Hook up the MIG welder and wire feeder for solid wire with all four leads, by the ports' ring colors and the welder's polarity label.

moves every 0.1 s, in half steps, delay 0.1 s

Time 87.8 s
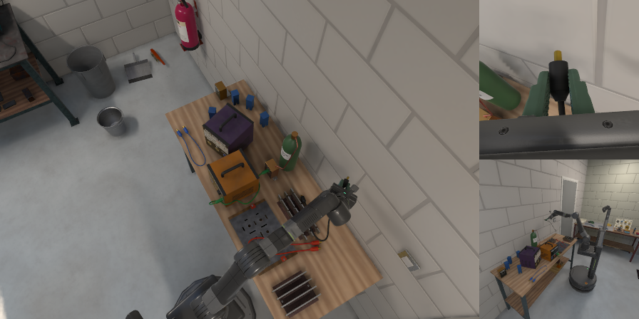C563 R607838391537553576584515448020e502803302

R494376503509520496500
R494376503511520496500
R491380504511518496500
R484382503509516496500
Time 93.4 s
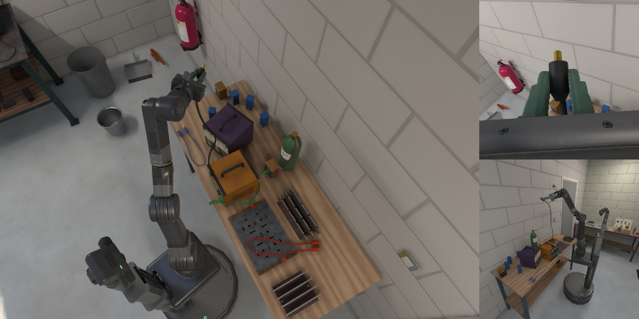C563 R456740463533530590591515461020e423789349

B514567500
B514564500
B513561500
B512556501
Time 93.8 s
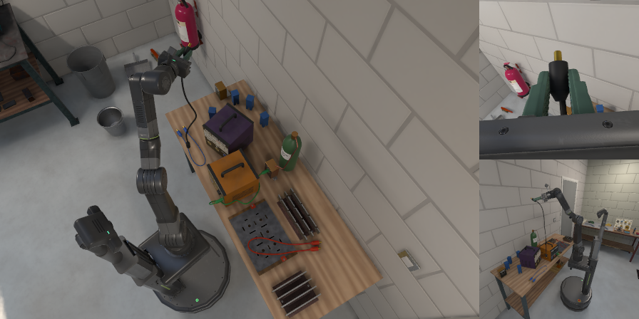C563 R442740489533530590591515461020e409789375

B511550501
B510544500
B508538500
B506530500
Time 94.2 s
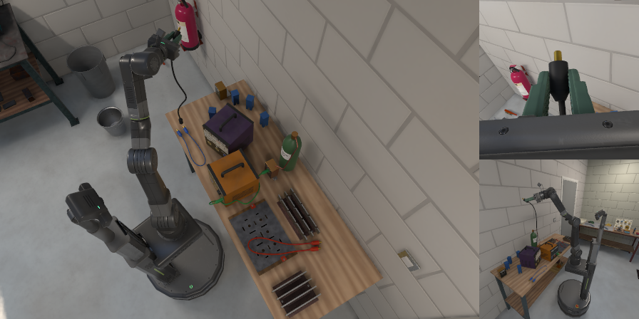C563 R431740509533530590591515461020e398789395

B505522500
B503514500
B501506500
hold
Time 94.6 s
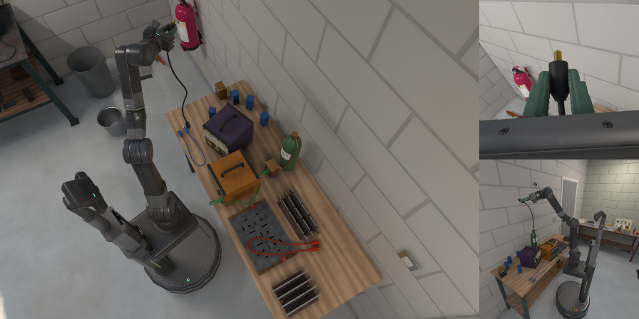C563 R426740518533530590591515461020e393789404

hold
hold
hold
hold
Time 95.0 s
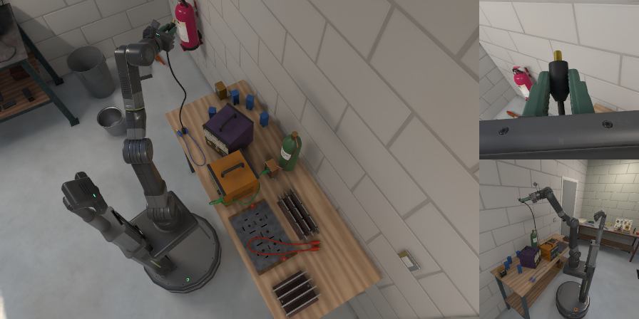C563 R426740518533530590591515462020e393789404

hold
hold
hold
hold
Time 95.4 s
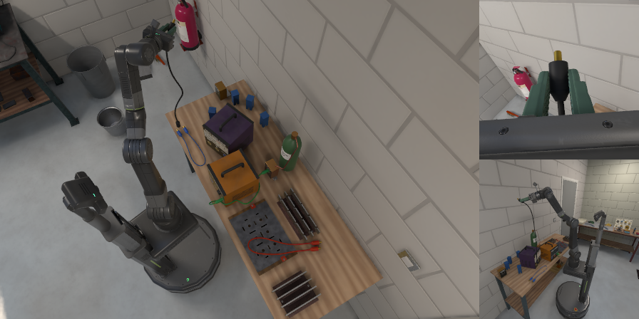C563 R425740518533530590591515462020e393789405

R506508497
R512520498500502500500
R520536498500504500500
R528550497498504500500
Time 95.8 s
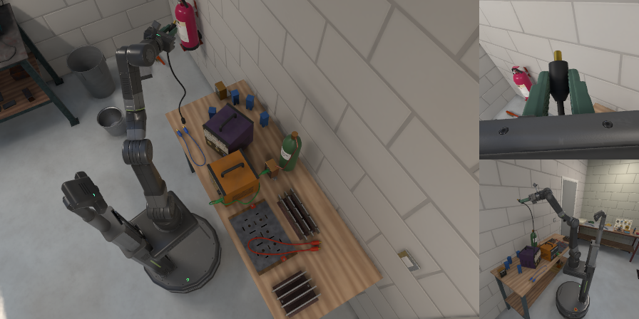C563 R426742519533530589591515461020e393789402

R538568499498506500500
R547582500498508500500
R551596501498508500500
R553602501496508501500
